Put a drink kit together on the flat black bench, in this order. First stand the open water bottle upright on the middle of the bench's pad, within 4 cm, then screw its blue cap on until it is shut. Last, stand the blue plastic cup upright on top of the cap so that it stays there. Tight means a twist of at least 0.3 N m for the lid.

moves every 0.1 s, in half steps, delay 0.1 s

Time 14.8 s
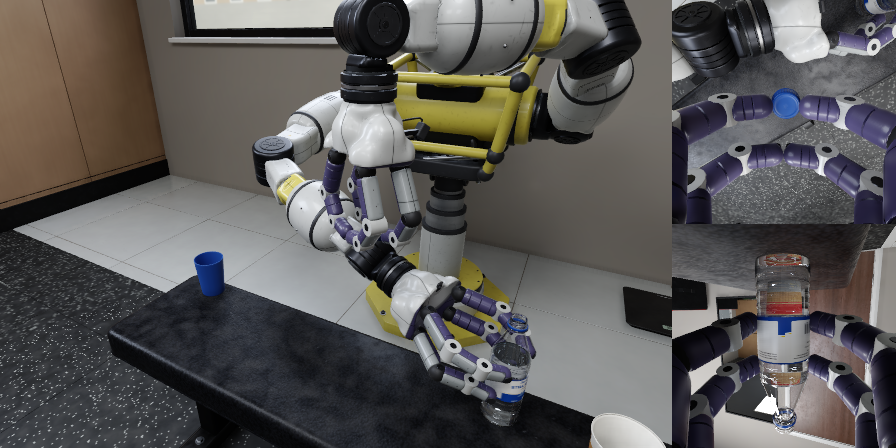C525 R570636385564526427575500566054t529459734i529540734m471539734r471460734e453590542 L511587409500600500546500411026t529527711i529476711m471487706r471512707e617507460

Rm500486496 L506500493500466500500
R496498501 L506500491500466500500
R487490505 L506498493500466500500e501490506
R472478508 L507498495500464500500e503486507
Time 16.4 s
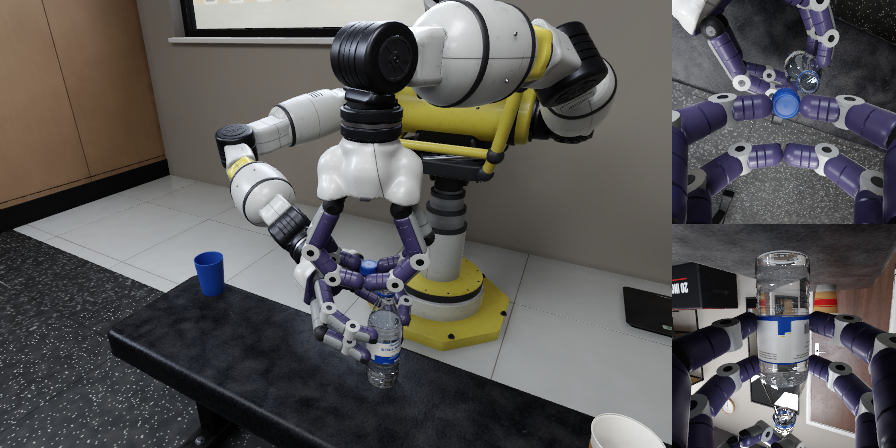C525 R517632403556526421581500558054t530460734i529539734m471539734r471460734e418588573 L510596392500600501599500483026t529527711i529476711m471487706r471512707e606521460

R476516507498500498500e499548522 L500496500498500500500
R489516502e502532511
R498512500e503518503
R500504500e500506502
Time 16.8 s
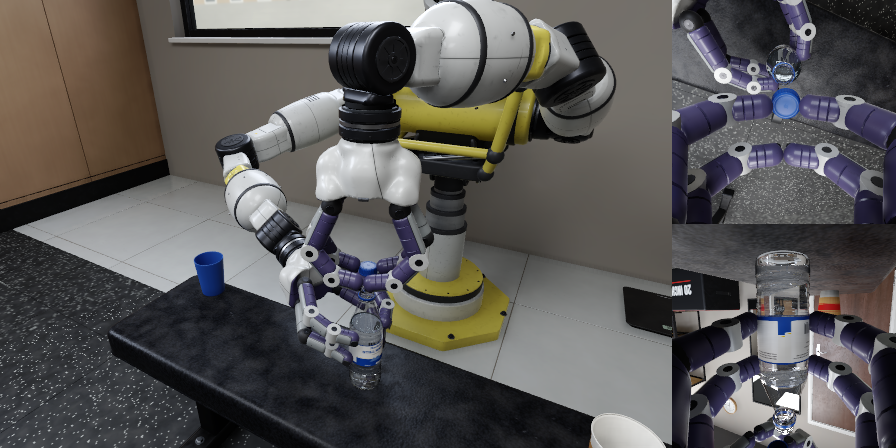C525 R511636404556526422581500558054t530460734i529539734m471539734r471460734e417597578 L510596391500600500599500483026t529527711i529476711m471487706r471512707e605521460

Re500500502 L500498500500498500500
hold
hold
L500514508
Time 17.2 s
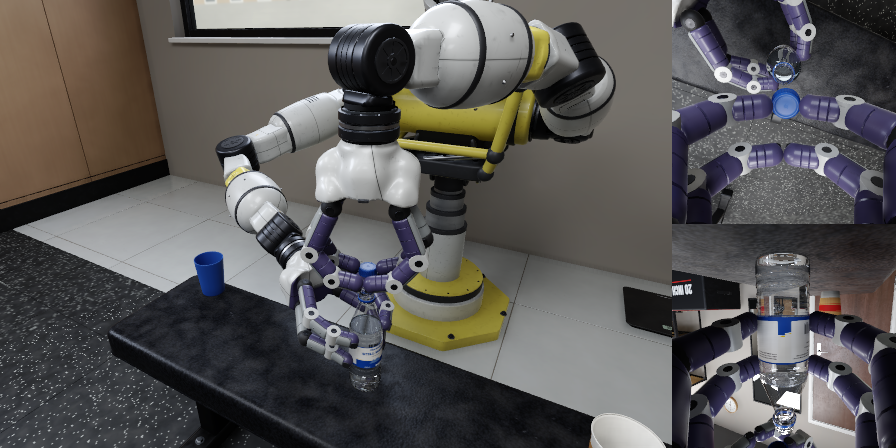C525 R511636404556526421581500558054t529460734i529539734m471539734r471461734e417598578 L510597391500600500599500484026t529527711i529476711m471487706r471512707e605521461

L500532516
L500544520
L500548520
L501540513
